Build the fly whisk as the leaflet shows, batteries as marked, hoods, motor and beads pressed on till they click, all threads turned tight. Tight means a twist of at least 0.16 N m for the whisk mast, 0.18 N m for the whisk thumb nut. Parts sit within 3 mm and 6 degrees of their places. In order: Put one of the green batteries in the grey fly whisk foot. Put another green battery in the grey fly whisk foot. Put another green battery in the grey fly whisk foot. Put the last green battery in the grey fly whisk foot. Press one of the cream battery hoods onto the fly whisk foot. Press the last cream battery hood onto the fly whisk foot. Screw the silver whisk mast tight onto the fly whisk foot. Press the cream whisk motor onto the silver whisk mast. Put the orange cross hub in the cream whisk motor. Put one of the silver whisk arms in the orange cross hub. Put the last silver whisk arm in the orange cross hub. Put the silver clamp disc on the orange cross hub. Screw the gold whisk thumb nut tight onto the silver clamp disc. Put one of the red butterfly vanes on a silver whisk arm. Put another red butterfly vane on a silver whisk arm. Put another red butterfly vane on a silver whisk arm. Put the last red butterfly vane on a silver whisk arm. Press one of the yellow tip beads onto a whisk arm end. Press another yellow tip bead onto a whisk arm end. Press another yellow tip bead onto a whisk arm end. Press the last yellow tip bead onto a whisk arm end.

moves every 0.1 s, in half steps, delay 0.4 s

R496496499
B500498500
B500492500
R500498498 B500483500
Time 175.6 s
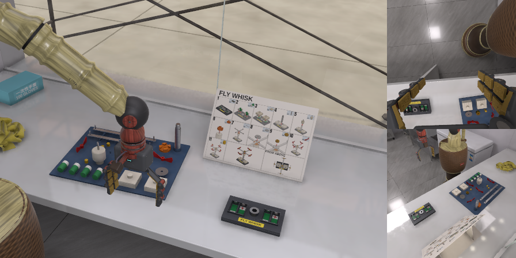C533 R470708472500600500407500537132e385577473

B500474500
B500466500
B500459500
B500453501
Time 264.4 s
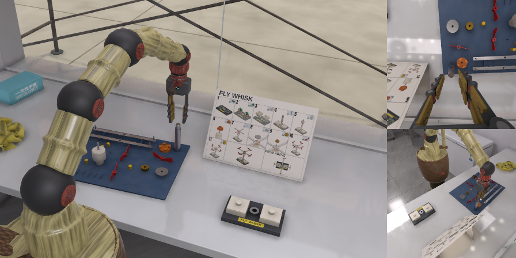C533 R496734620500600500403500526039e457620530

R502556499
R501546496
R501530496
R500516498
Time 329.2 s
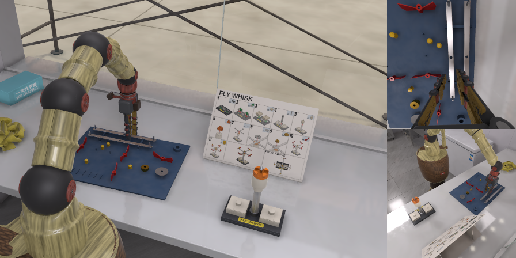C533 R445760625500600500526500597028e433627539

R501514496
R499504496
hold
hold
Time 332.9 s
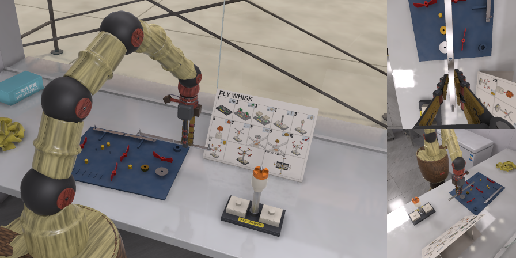C533 R508733577499600500529500596015e460600506

R582464434498502500500
R583464432
R585462432
R583460432499502498500
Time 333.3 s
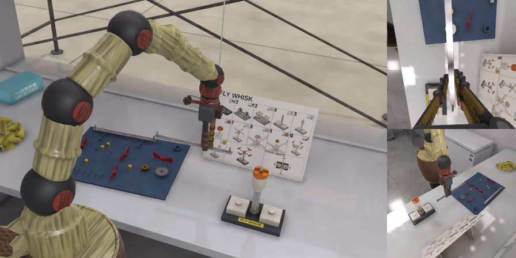C533 R526726563499600501530500595015e466597497

R580462433
R582462434
R582462434500502500500
R582464434
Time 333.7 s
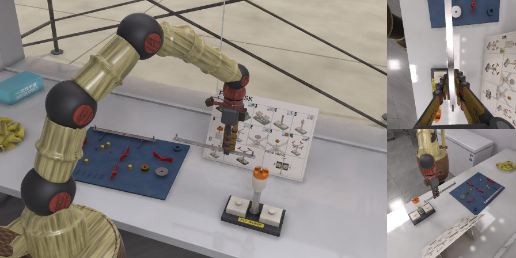C533 R544719548499600501531500595015e473596490

R580470433
R578480435499502498500
R571492439
R549508459
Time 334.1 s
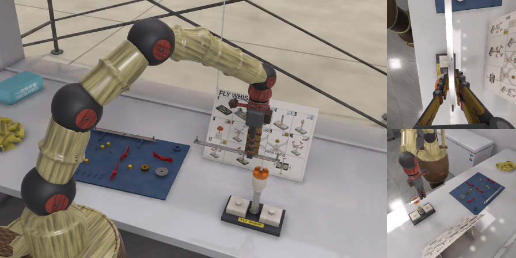C533 R562711534499600501532500595015e480596483

R526516478
R506516491
R499506498
hold
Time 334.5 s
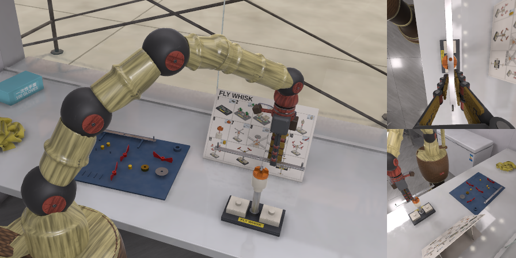C533 R578709521499600500533500594015e488600478

hold
hold
hold
hold
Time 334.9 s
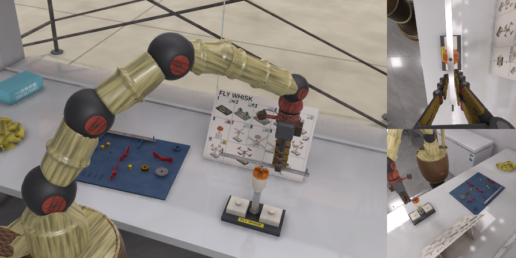C533 R580712520500600500533500594015e491602478

R494496501
R491496502
R494496501
hold
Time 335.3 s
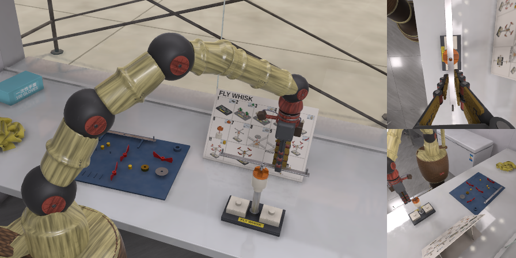C533 R581712520500600500533500594015e491602478

hold
R499502498
R496510499
R496510499
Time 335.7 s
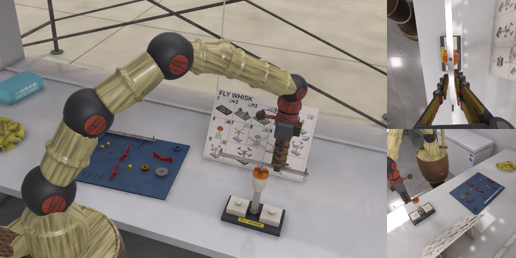C533 R580713520500600500533500594015e491602478

R496506499
hold
hold
hold
